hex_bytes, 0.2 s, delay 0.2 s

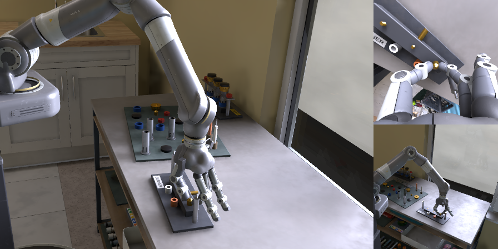R 53 699 1017, 0 100 0, 82 0 -58, 11, tips 0 -19 175, 30 103 173, 0 16 178, -30 107 171. Base. Camera 759, 3 42 91, 100 -6 0

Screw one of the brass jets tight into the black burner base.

7FC8068017F17ED4EFE768007AF81480080080080087F82A800800800800800800
